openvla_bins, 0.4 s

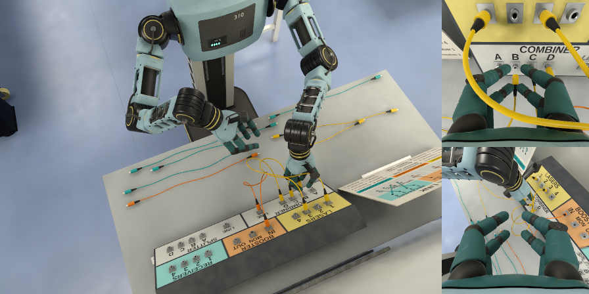R 83 -18 850, 72 36 59, -14 91 -38, 19, tips 19 -18 131, 19 18 131, -19 18 131, -19 -18 131. L 263 116 986, 21 72 66, -92 37 -10, 14, tips 19 15 131, 19 -15 131, -19 -10 130, -19 10 130. Base. Camera 1075, -3 -39 -92

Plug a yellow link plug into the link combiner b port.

128 128 128 128 128 128 43 128 128 128 128 128 128 128 128 128 128 128 128 131 132 130 129 127 129 32 128 128 128 128 128 128 128 128 128 128 128 128 128 128 128
